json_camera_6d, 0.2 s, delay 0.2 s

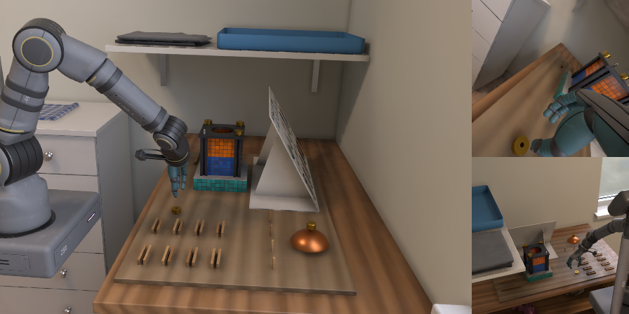R -153 85 1132, -3 94 34, 13 -34 93, 35, tips 13 15 104, 20 63 105, 6 63 105. Base. Camera 1344, 3 -94 -34
{"arm": {"position": [-0.153, 0.085, 1.132], "rotation": [-0.991, -0.075, 0.109, 0.128, -0.335, 0.933], "gripper": 0.035, "thumb": [0.013, 0.015, 0.104], "index": [0.020, 0.063, 0.105], "middle": [0.006, 0.063, 0.105]}, "base": [0.000, 0.000, 0.000]}

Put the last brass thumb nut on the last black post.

{"arm": {"position": [-0.158, 0.113, 1.126], "rotation": [-0.996, -0.002, -0.089, -0.083, -0.345, 0.935], "gripper": 0.035, "thumb": [0.013, 0.015, 0.104], "index": [0.020, 0.063, 0.105], "middle": [0.006, 0.063, 0.105]}, "base": [0.000, 0.000, 0.000]}
